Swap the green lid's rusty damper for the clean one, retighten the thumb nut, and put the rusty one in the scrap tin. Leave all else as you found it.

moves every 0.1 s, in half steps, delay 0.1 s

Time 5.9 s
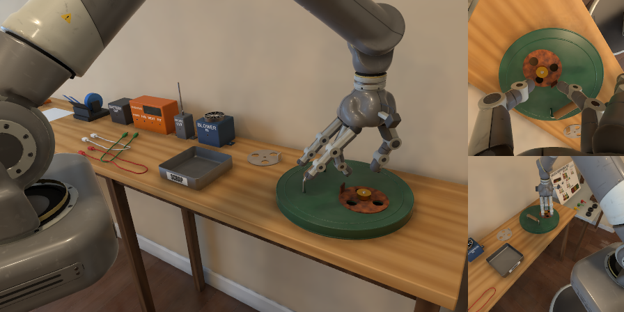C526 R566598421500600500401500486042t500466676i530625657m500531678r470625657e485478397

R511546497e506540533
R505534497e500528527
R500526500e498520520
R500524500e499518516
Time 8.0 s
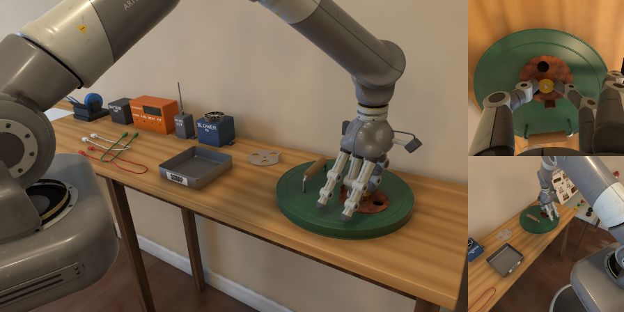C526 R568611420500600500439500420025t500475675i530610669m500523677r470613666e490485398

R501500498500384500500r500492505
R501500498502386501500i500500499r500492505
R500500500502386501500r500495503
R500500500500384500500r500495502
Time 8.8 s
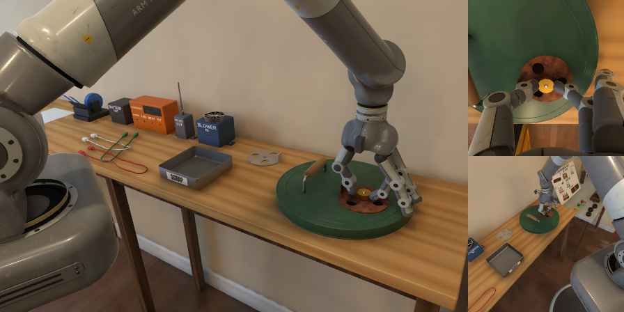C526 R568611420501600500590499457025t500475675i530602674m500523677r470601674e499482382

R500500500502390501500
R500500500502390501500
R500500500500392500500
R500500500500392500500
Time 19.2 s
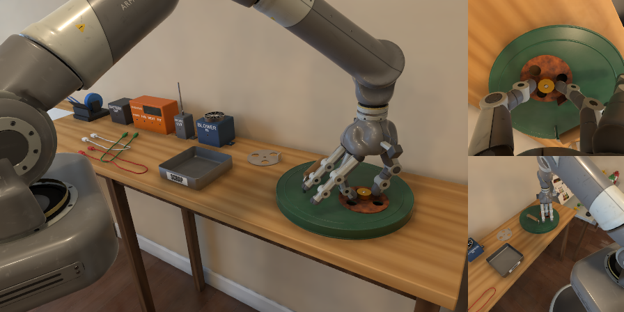C526 R568611421500600500401500485033t500470676i530624657m500527678r470624657e486489406

R500500500500494500500t500504500m500501500
R500500500500494500500t500504500m500501500
R500500500500494500500t500500501m500498500
R498500499500476500500t500504499i500497502m500490498r500499501
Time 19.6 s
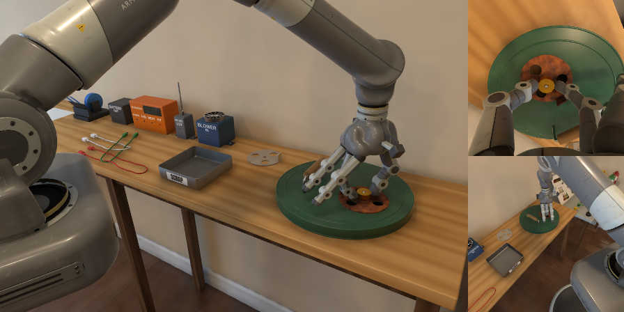C526 R568611421500600500402500481029t500474676i530624657m500526678r470624657e486489406

R498500499500432500500t500509497i500493506m500483495r500495505
R501500498500398500500t500512495i500493506m500481493r500490508e523482461
R503500499500386500500i500492506
R500498500500384500500t500513496i500492506m500481494r500492506
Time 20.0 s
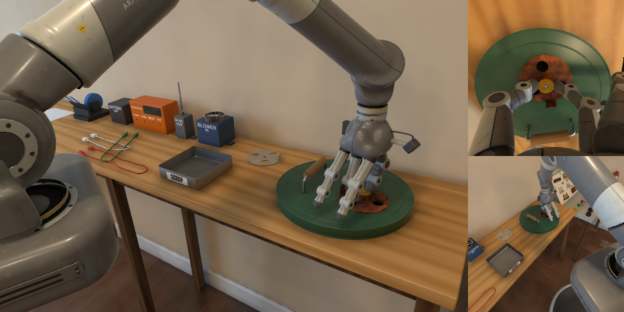C526 R568611421500600500436500423026t500474675i530617663m500523678r470616664e490485399

R502498501500384500500i500492506r500492505
R502498501500386500500i500492505r500492505
R502498501502384501500i500492505m500481493r500492505
R502498501502384501500i500492505r500492505
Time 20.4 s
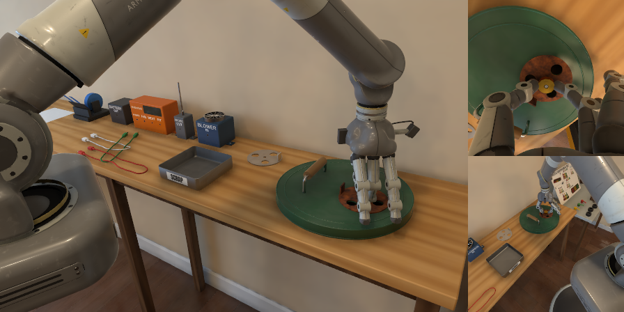C526 R568611421500600500520500402026t500475675i530607670m500524678r470607670e494483391

R502498501500386500500i500492505m500480493r500492505
R502498501500386500500i500492504r500493504
R502498501502388501500e524498457
R502498501502390501500
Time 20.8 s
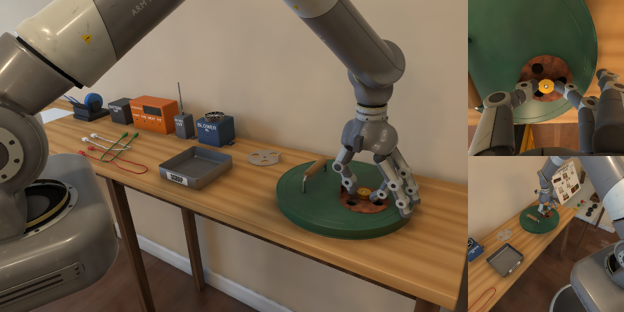C526 R568611420500600500589500453025t500475676i530598675m500523678r470599675e498482383

R501498503500390500500i500497501r500498501
R499500502500390500500
R499500502499390502500
R499498502499390502500
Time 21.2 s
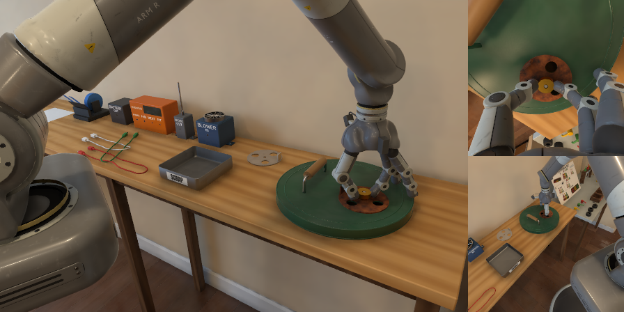C526 R568611420500600500593500536025t500474676i530595676m500523678r470598676e502483376

R499500502500394500500
R499500502500396500500
R499498502499394502500
R499500502499396502500
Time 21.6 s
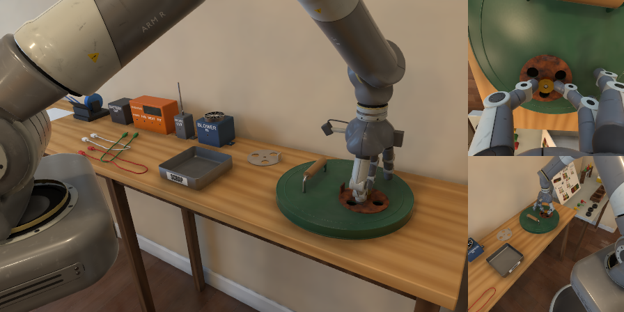C526 R568611420500600500537500593025t500474676i530595676m500523678r470597676e505484370

R497500501500424500500e514508475
R498498499500466500500
hold
hold
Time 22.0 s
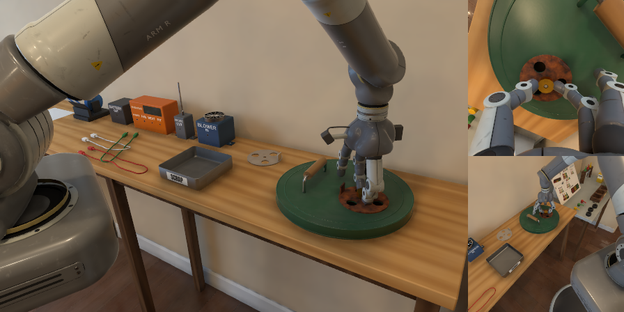C526 R568611420500600500502500600025t500474676i530595676m500523678r470597676e507485366

R500500500500504500500t500509497m500487496
R500500500500506500500t500503499m500496499
R497498501500510500500t500499500m500501500
R499500502500518500500t500498500m500502500
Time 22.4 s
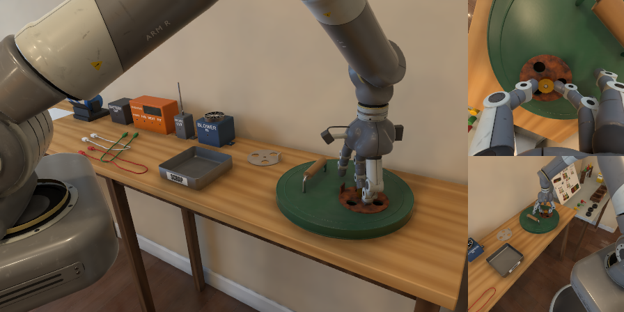C526 R568611421500600500507500600028t500473676i530595676m500524678r470597676e507485366

R500500500500552500500t500497500m500503500
R500500500500588500500t500496500m500504500
R500500500500604500500
R498500499500604500500
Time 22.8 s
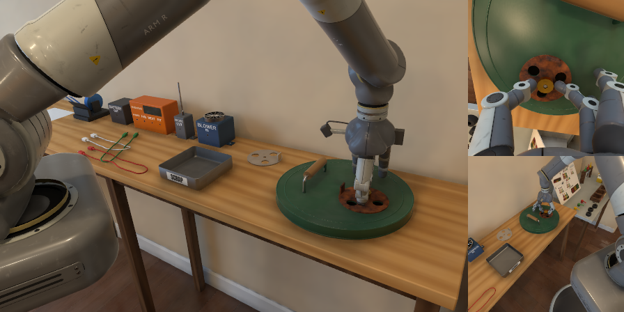C526 R568611421500600500560500580035t500469676i530595676m500528678r470597676e505484371

R498500499500606500500i500512494r500511494
R500500500500608500500i500520489r500516490
R500498500500608500500i500520488r500520487
R500498500500610500500i500516489r500514490
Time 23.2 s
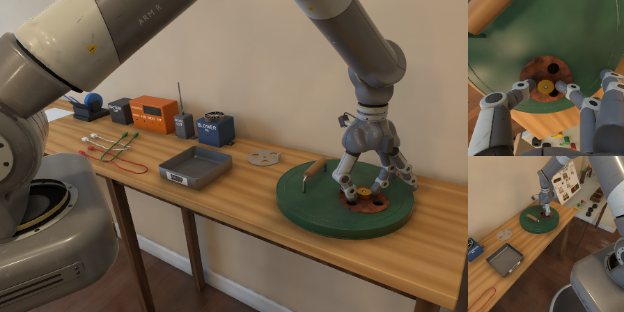C526 R568611421500600500600500509037t500468676i530612667m500528678r470612667e501482378

R500500500500610500500i500511491r500512491
R500502500500610500500i500508493r500507494
R500500500500610500500r500505496
R500500500500612500500i500503498e483500528
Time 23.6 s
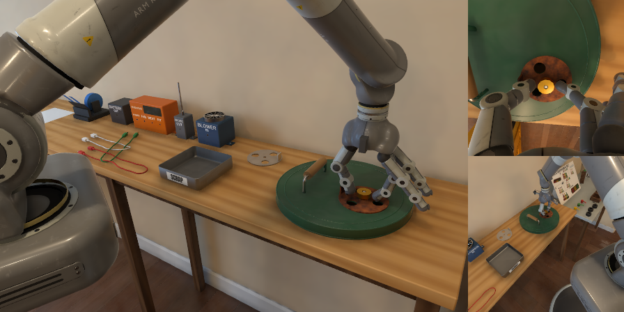C526 R568611421499600500572500431037t500468676i530623658m500528678r470623658e497482385

R500500500500614500500
R500500500498614499500
R500500500498614499500
R500500500501614498500
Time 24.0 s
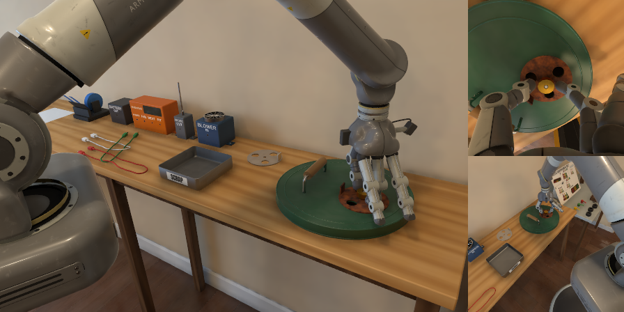C526 R568611421499600500503500400037t500468676i530625657m500529678r470625657e494483391

R498500499501614498500
R498500499500614500500
R500500500499616502500e481516534
R502500501498616499500
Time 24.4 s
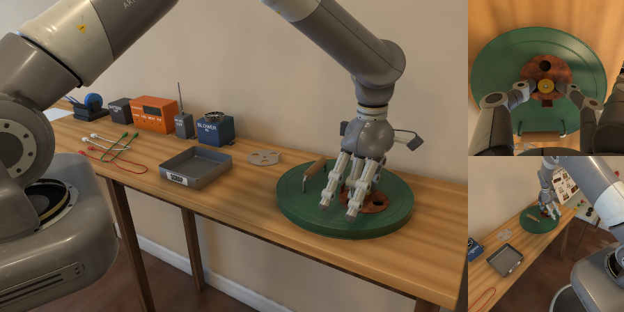C526 R568611421500600501417500444037t500468676i530625657m500529678r470624657e488486401

R500500500498596499500
R498500499500550500500
hold
hold
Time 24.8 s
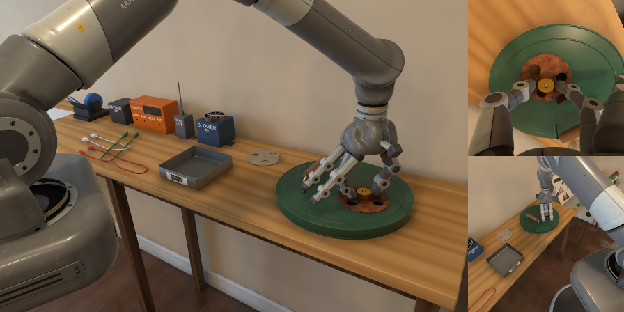C526 R568610421500600500401500486037t500468676i530625657m500529678r470624657e486488406

hold
R499500502500496500500t500506500m500494500
R500500500500494500500
R500500500500494500500m500494500
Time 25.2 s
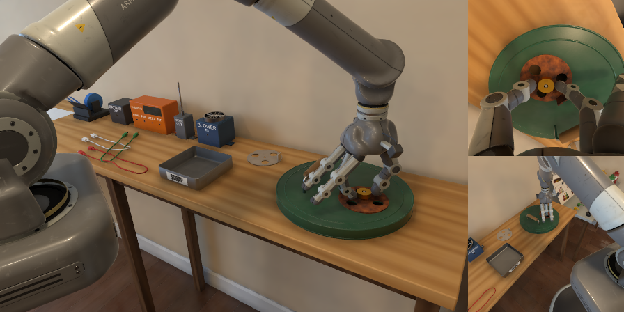C526 R568611421500600500401500484030t500472676i530625657m500526679r470624657e486488406

R500500500500494500500t500506500m500499500
R500500500500494500500t500505498i500499501m500492497r500499501
R501500498500486500500t500509496i500495504m500484494r500495504
R501500498500446500500t500512495i500492507m500478492r500492507
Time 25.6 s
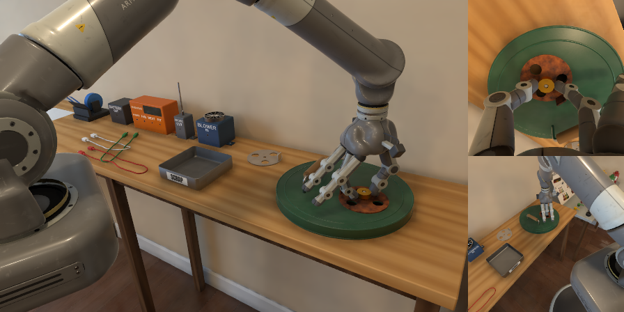C526 R568611421500600500403500477027t500474676i530623658m500524678r470623659e486488405

R500500500500406500500i500492506m500480493r500492506
R500498500500388500500i500492506m500480493r500492506
R502498501500384500500i500492506r500492506e524482457
R502498501500384500500i500492505r500492505
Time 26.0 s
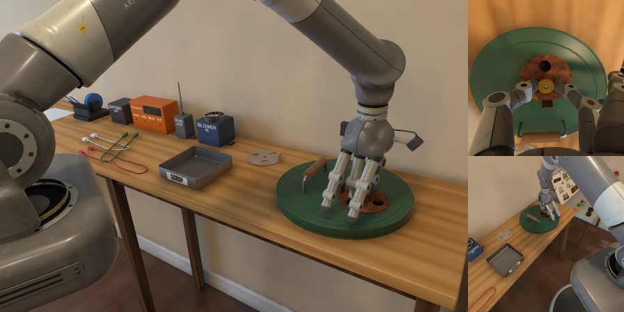C526 R568611421500600500449499414026t500474675i530613666m500523678r470613666e491485397

R502498501500384500500i500492505r500492505
R500498500500386500500i500492505r500493505
R502498501502386501500i500492505r500492505
R502498501502384501500i500493504r500495503
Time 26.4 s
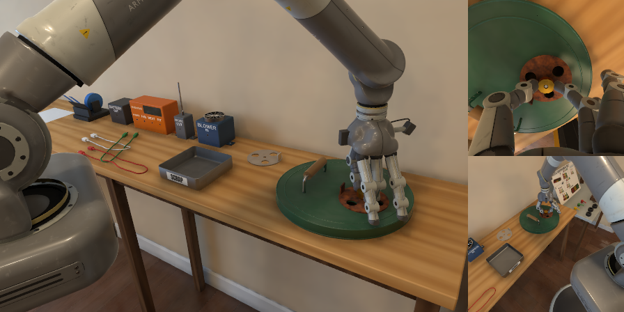C526 R568611420500600499535499406026t500474675i530604672m500523678r470605672e495483389

R502498501502384501500i500496502r500501499
R500498500500388500500i500498501r500501499
R500498500500390500500i500498501r500499500
R499498502500390500500
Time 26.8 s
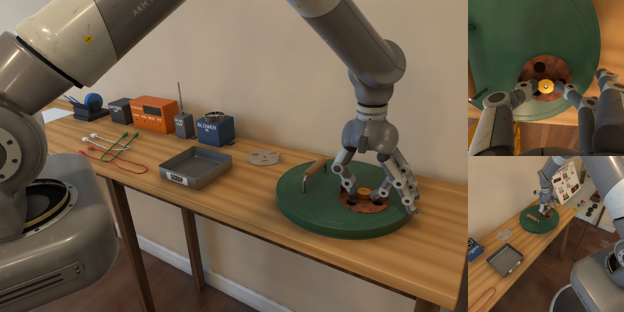C526 R568611420501600500595499468026t500474675i530599675m500523678r470602673e499482382

R499498502499390502500t500512496r500496502e523506461
R499498502499390502500
R500498500501392503500i500499500r500496502
R500498500502392501500
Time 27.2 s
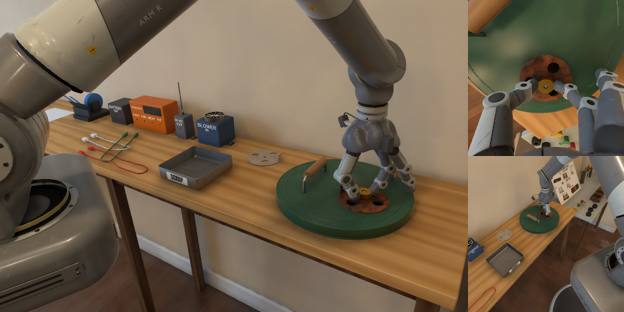C526 R568611420500600500587500550026t500474675i530598675m500523678r470599675e503483374

R499498502500394500500
R500498500500396500500i500497501r500498500
R500498500500396500500
R500498500500412500500m500481493r500498500
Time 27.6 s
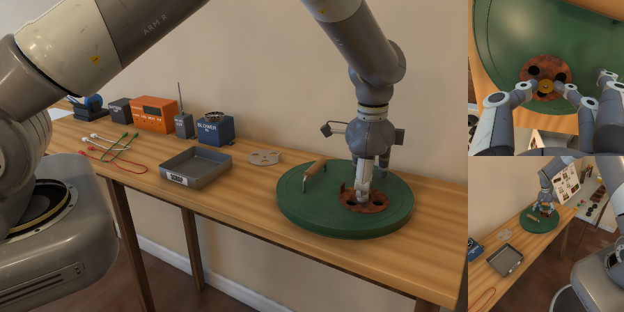C526 R568610421500600500523500597025t500474675i530595676m500523678r470595676e506484368

R500498500500454500500
hold
hold
hold
hold
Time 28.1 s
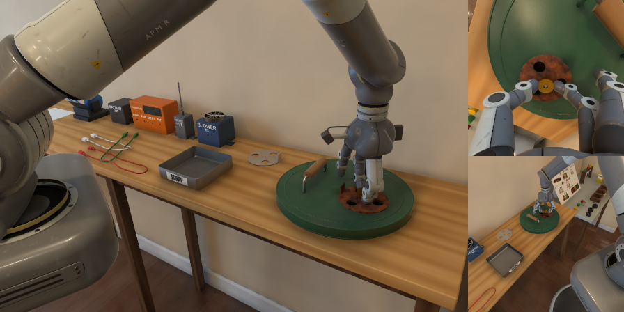C526 R568611421500600500503500600026t500474675i530594676m500523678r470594676e507485366

hold
R500496500
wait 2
Rt500507498m500488496
R500496500500504500500t500501500m500498500
R500496500500508500500t500499500m500501500
R500498500500518500500t500498500m500502500
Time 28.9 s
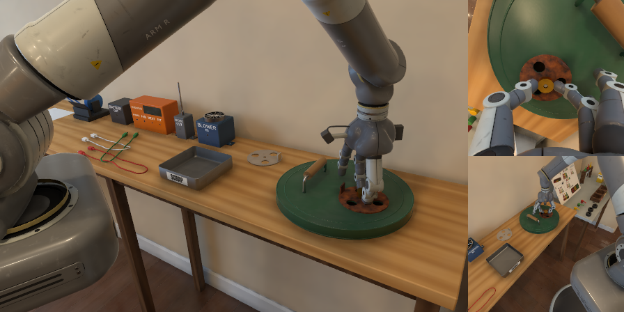C526 R568610421500600500506500600028t500473676i530594676m500524679r470594676e507485366

R500500500500552500500t500497499m500503499
R498500499499588502500t500497499
R498500499499604502500i500502499m500503500r500502499
R498500499500604500500t500499500i500513494r500512494
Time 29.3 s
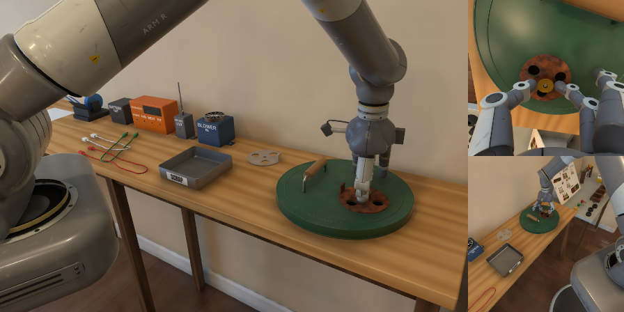C526 R568610421500600500560500580034t500470675i530595676m500527678r470594676e505484371

R498500499500606500500i500517491m500502500r500520489
R500500500500608500500i500517490e486496525
R500500500500610500500i500514490r500514491
R500500500500610500500i500513490r500511492
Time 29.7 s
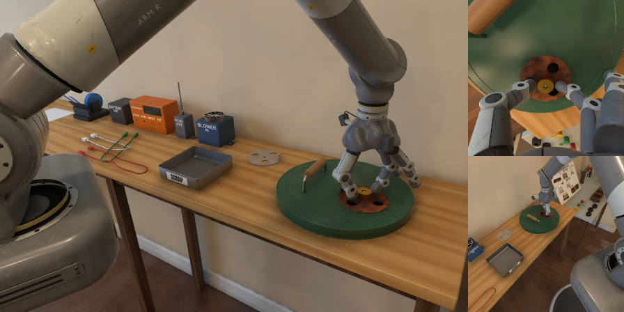C526 R568610421500600500600500509036t500469675i530614666m500529678r470614665e501482377

R500500500500610500500i500510492r500510492
R500500500500608500500i500507494
R500500500500610500500
R498500499500612500500
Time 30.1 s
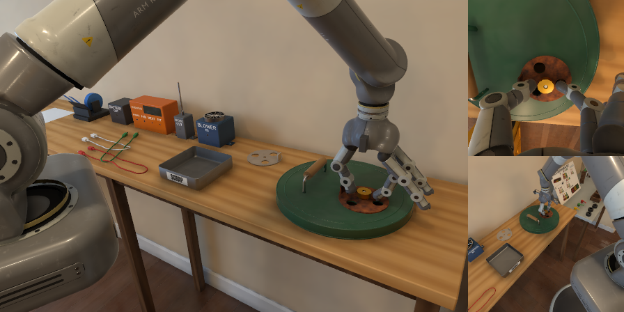C526 R568610421500600500572500431036t500469675i530624657m500529678r470624657e497482385

R498500499500614500500
R500500500498614499500e484504533
R500500500498614499500
R500500500500614500500
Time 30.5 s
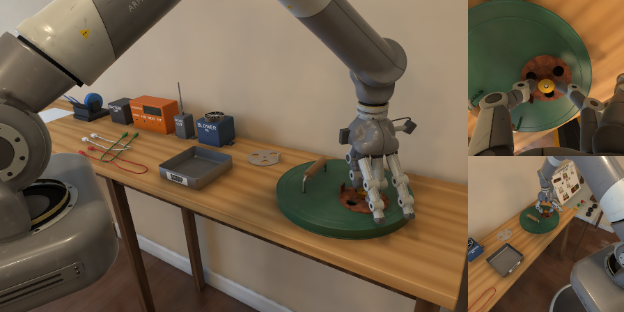C526 R568610421500600500503500400036t500469675i530625657m500529678r470624657e494483390

R500500500500614500500
R500500500500614500500
R500500500498614499500
R500500500498616499500
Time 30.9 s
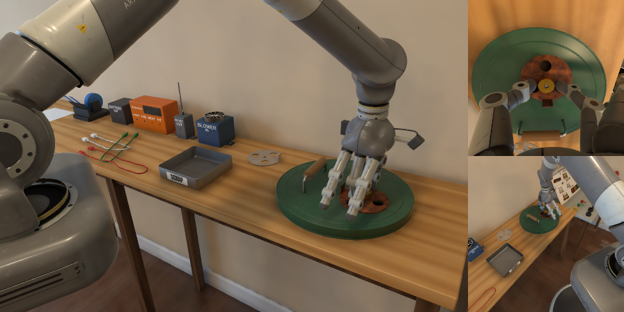C526 R568610420500600500417500444036t500469675i530625657m500529678r470624657e488486401

R500500500501596498500
R500500500500550500500
hold
hold
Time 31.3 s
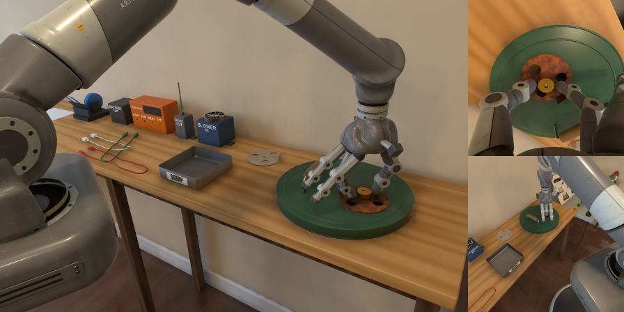C526 R568610421500600500401500486036t500469675i530625657m500529678r470624657e486488406

hold
hold
hold
R500502500
hold
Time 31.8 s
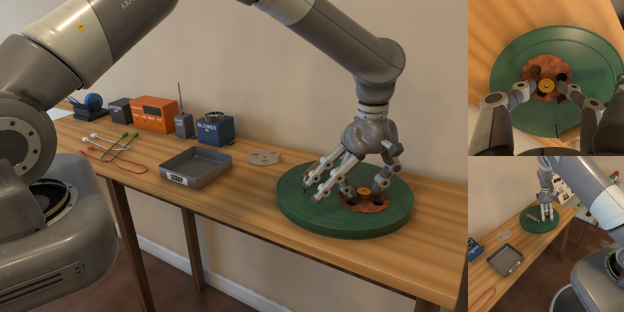C526 R568610421500600500401500485036t500469675i530625657m500529678r470624657e486488406

hold
hold
R499500497500498500500t500504500m500495500
R499500497500496500500
R500500500500494500500
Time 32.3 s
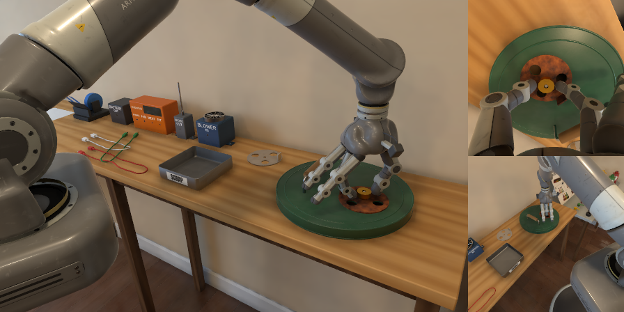C526 R568610420500600500401500484031t500472675i530625657m500526678r470624657e486488405

R500500500500494500500t500504500m500495500
R500500500500494500500m500500501
R500500500500486500500t500501500i500499501m500496499
R501500498500446500500t500506498i500494505m500489496r500495504
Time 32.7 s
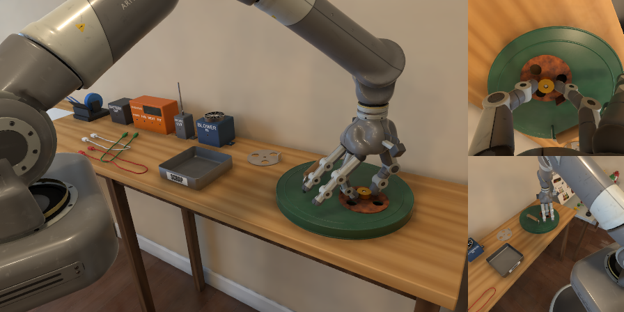C526 R568610421500600500403500476029t500473676i530625657m500525679r470624657e486488405

R501500498500406500500t500510497i500493506m500481493r500493506
R500498500500388500500t500511496i500492506m500481493r500492506e522480457
R500498500500384500500t500512496i500492506m500481493r500492506
R500498500500384500500i500492506r500492506
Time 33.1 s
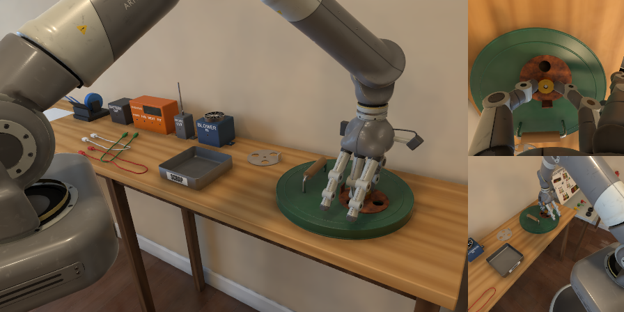C526 R568610420500600499450500414026t500474675i530616664m500523678r470616664e491484397

R500498500500386500500i500492505r500492505
R500498500502386501500i500492505r500492505
R500498500502386501500i500492505r500492505
R500498500500386500500i500492505r500492505
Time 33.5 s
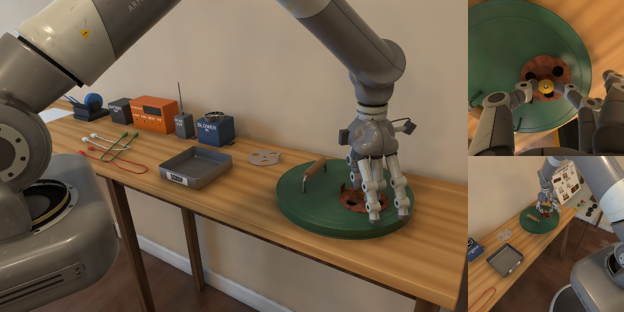C526 R568610420500600500535500406026t500474675i530606670m500523678r470606670e495482389

R500498500500388500500i500492505r500492504
R500498500499390502500i500492504r500491504
R500498500499392502500
R500498500500392500500
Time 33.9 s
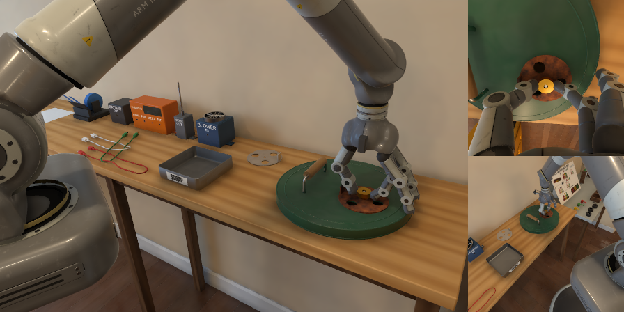C526 R568610420500600499594500465026t500474675i530597675m500523678r470597675e499482382

R500498500502390501500i500497501r500498501
R500498500499390502500e521504460
R500498500500390500500
R500498500500392500500
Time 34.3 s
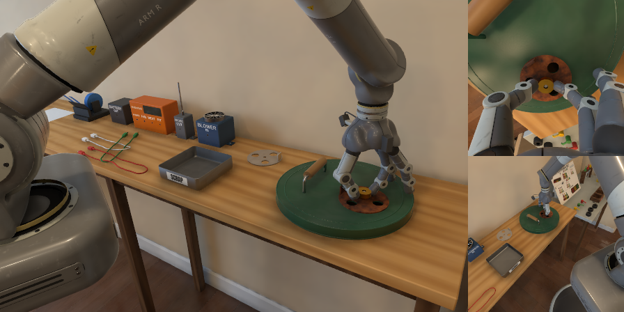C526 R568610420500600500588500548026t500474675i530594676m500523678r470595676e503483374

R500498500500394500500
R500498500499396502500
R500498500499396502500
R500498500500408500500
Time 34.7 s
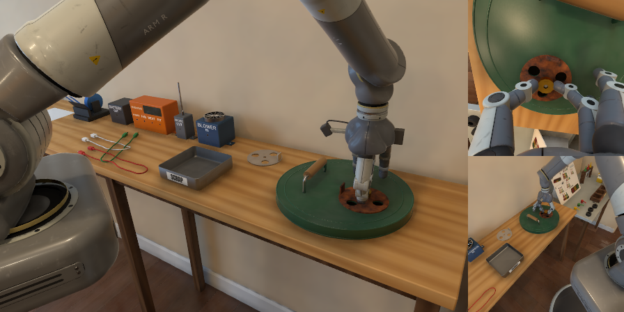C526 R568610420500600500535500594026t500474675i530594676m500523678r470595676e505484369

R500498500500448500500
hold
hold
hold
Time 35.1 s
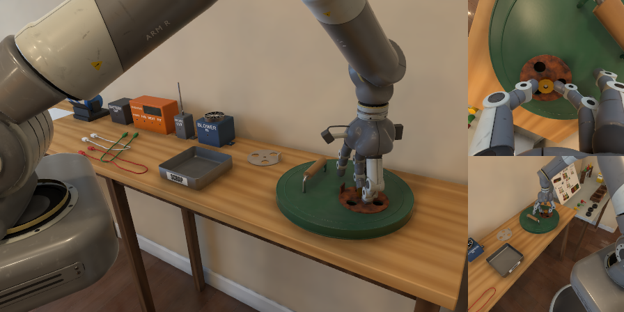C526 R568610421500600500502500600026t500474675i530594676m500523678r470595676e507485366

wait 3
R500496500
hold
hold
R500498500500502500500t500508498m500488496
R500498500500504500500t500502499m500497499
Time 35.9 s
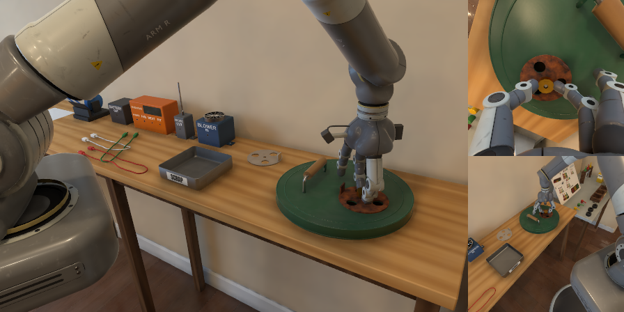C526 R568610421500600500503500600026t500474675i530594676m500523678r470595676e507485366

R500496500500508500500t500499500m500501500
R500498500500518500500t500498500m500502500
R500498500500552500500t500497500m500503500
R500500500500588500500
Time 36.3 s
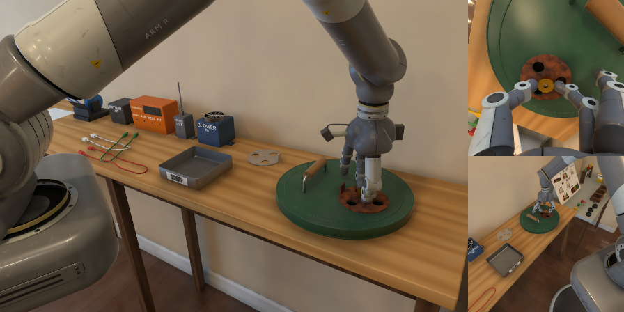C526 R568610420500600500524500597031t500472676i530594676m500526678r470595676e506484368

R498500499500602500500t500498500i500502499m500503500r500502499
R498500499500604500500
R500500500500608500500i500514493r500513494
R500500500500608500500i500517491r500516491e486494525
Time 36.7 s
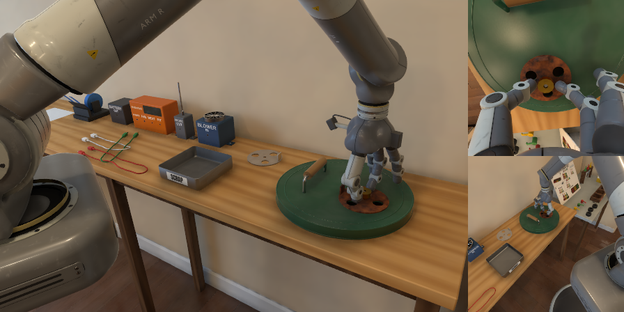C526 R568610420500600500587500549035t500470676i530598675m500528678r470599674e503483374

R500500500500608500500t500499500i500516490r500520488
R500500500500610500500i500516489r500517488
R500500500500610500500i500513490r500513491
R498500499500610500500i500510492r500507494
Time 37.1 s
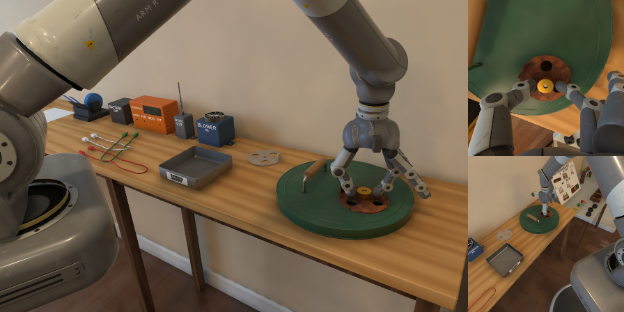C526 R568610421500600500595500467036t500469676i530619661m500528678r470621660e499482381

R498500499500610500500r500504497
R500500500498608499500
R500500500498610499500i500501499e482502530
R500500500501612498500
